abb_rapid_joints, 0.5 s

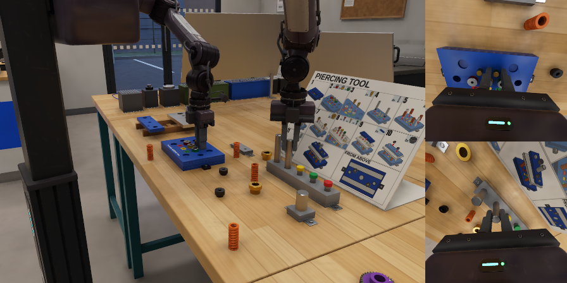R joints 87 58 -119 97 -59 -5 -95, 442 -325 98, 0 0 -100, 68 -74 0, 17. L joints 76 1 -119 88 -61 -14 -12, 342 -42 42, 0 0 -100, -17 -98 0, 21. Torso joints 907. Base. Camera -219 -888 403, 55 77 -33, 81 -58 -1
T_ROB_R: MoveAbsJ [87.4,58.5,-118.9,96.7,-58.9,-4.9,-95.4], vmax, fine, tool0;
T_ROB_R: g_MoveTo 17.3;
T_ROB_L: MoveAbsJ [75.7,0.5,-118.6,88.3,-60.8,-13.9,-12.2], vmax, fine, tool0;
T_ROB_L: g_MoveTo 21.1;
Set_torso [907.2];
Set_base [0.0,0.0,0.0];

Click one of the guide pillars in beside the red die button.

T_ROB_R: MoveAbsJ [92.4,61.6,-116.5,102.2,-65.6,-4.1,-93.2], vmax, fine, tool0;
T_ROB_R: g_MoveTo 0.3;
T_ROB_L: MoveAbsJ [80.2,7.1,-115.9,98.0,-63.5,-13.8,-9.7], vmax, fine, tool0;
T_ROB_L: g_MoveTo 21.3;
Set_base [-0.1,0.0,0.0];
